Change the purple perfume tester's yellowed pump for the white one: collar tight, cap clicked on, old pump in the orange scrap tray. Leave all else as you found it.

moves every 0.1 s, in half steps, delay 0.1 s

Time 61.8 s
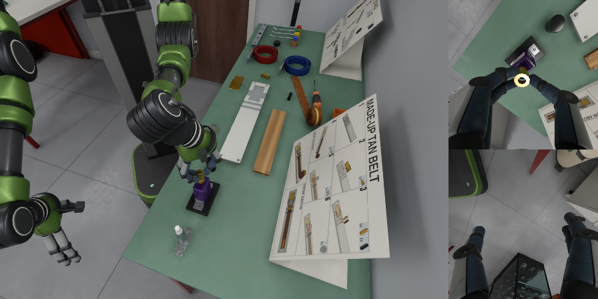C551 R396649304500600500532500405126t500425646i512574647m488574647e379562365 L482623332496600498592504539014t500516644i512485646m488484646e465578413

L557482494500516500500
L583522490500516500500
L599552488500516500500
L601578489500516500500
L593592490500516500500
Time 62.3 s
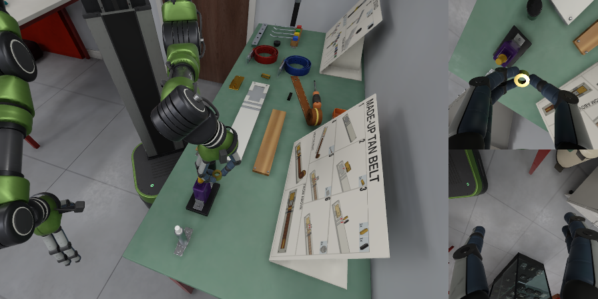C551 R396649304500600500532500405126t500425646i512574647m488574647e379562365 L497626330496600499596504527014t500516644i512485646m488484646e471577412

L567608493498516499500
L541618496498516499500
L519620501498514499500
L507608502
L501580504
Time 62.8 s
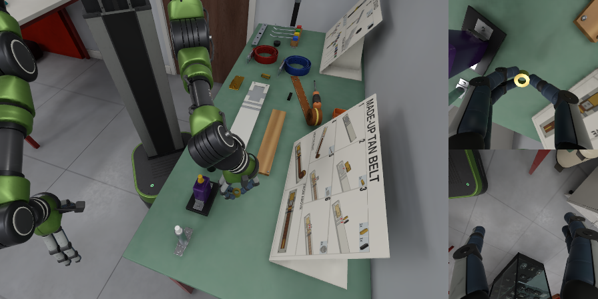C551 R396648304500600500532500405126t500425646i512574647m488574647e379562366 L507647329496600500598504518014t500516644i512485646m488484646e475575410

L499548504
L499524504498502501500
Lt500488496i500510497m500510497
L499504504t500496499i500503499m500503499
Lt500501500i500499500m500499500
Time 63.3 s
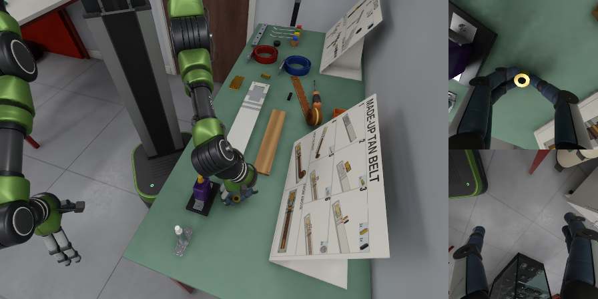C551 R396648304500600500532500405126t500425646i512574647m488574647e379562366 L507656329496600499599504516015t500517644i512485646m488484646e476573408

Lt500502500i500498500m500498500
Lt500503500i500497500m500497500
Lt500504500i500496500m500496500
Lt500507501i500494500m500495500
Lt500508501
Lt500508501
